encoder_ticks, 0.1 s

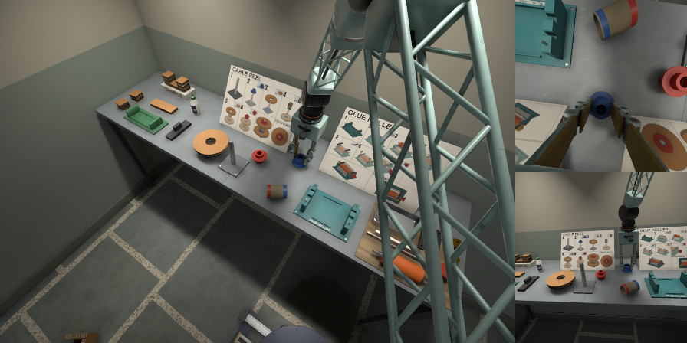R joints -34 57 94 0 28 34, 727 462 53, 0 0 -100, 1 100 0, 49. Torso joints 263. Base. Camera 42 250 864, 50 33 -80, 55 -84 0
1666,2701,3120,2048,2368,2434,49,263,0,0,2048

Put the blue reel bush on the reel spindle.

1655,2672,3120,2048,2403,2542,39,264,0,0,2048
